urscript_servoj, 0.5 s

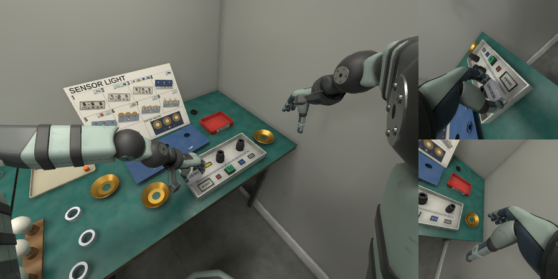R joints 163 -17 -39 108 -44 -22 6, 503 -273 259, 0 0 -100, 100 0 0, 81, tips 13 -10 103, 18 89 104, 3 90 105, -11 90 102. L joints 123 31 57 119 32 2 -57, 450 30 66, -1 -1 -100, -58 82 0, 45, tips 13 -11 104, 20 -68 105, 6 -68 105, -8 -36 47. Torso joints 622. Base. Head -3 45. Camera 135 -5 558, 70 -4 -71, -6 -100 0
servoj([2.8380, -0.2983, -0.6832, 1.8807, -0.7677, -0.3785, 0.1029]) # right
rq_move(0) # right
set_thumb([0.013, -0.010, 0.103]) # right
set_index([0.018, 0.089, 0.104]) # right
set_middle([0.003, 0.090, 0.105]) # right
set_ring([-0.011, 0.090, 0.102]) # right
servoj([2.1436, 0.5470, 0.9989, 2.0747, 0.5593, 0.0340, -0.9892]) # left
rq_move(113) # left
set_thumb([0.013, -0.011, 0.104]) # left
set_index([0.020, -0.068, 0.105]) # left
set_middle([0.006, -0.068, 0.105]) # left
set_ring([-0.008, -0.036, 0.047]) # left
set_torso([0.622])
set_base([0.000, 0.000, 0.0000])
set_head([-0.0602, 0.7880])

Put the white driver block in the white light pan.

servoj([2.8390, -0.2977, -0.6838, 1.8823, -0.7685, -0.3780, 0.1016]) # right
servoj([2.0470, 0.4005, 0.9948, 2.0079, 0.5001, 0.1081, -1.0004]) # left
rq_move(160) # left
set_thumb([0.015, -0.029, 0.101]) # left
set_index([0.019, -0.058, 0.104]) # left
set_middle([0.005, -0.060, 0.103]) # left
set_base([0.000, 0.000, 0.0002])
